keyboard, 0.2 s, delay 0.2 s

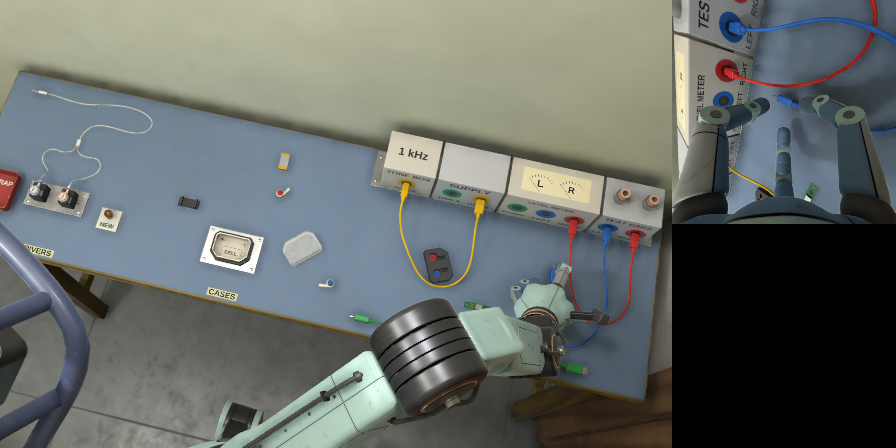R 388 1280 336, 37 71 60, -37 71 -60, 40, tips 0 -27 146, 25 14 147, -25 14 147. Base. Camera 1323, 1 94 33, 100 -1 0

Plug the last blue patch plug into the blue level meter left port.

> f1 w2
